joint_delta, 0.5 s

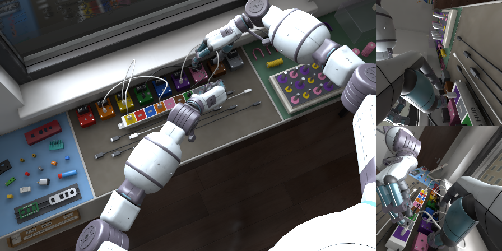R joints 74 38 -75 57 138 -69 -93, 776 -179 147, 0 43 -90, 0 90 43, 49, tips 22 11 153, 22 106 154, 8 54 93. L joints 47 21 -60 94 39 -31 -51, 700 -161 86, 73 -19 -66, 11 98 -16, 8, tips 21 -38 153, 23 -79 155, 9 -54 93. Torso joints 556. Base. Camera 148 151 1299, 34 -14 -93, -39 -92 0

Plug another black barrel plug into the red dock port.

R559511433557412537592501t499499500i500500500m500500500 L394514573693323355626499t500500500i500501500m500500500 B500500500
